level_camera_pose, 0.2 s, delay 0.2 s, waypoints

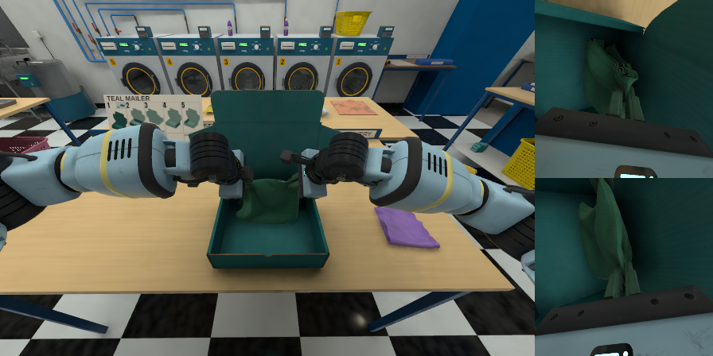R 73 358 372, -34 80 50, 0 -53 85, 7. L -64 362 372, 18 84 52, 0 -53 85, 7. Base. Head 0 42. Camera 513, 0 67 74, 100 0 0
R518590343466580550500447585007 L484591343518584552500447585007 B500500500 E500500

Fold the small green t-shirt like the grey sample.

R518590338466580549500448586006 L484591339518583552500447585004 E499499
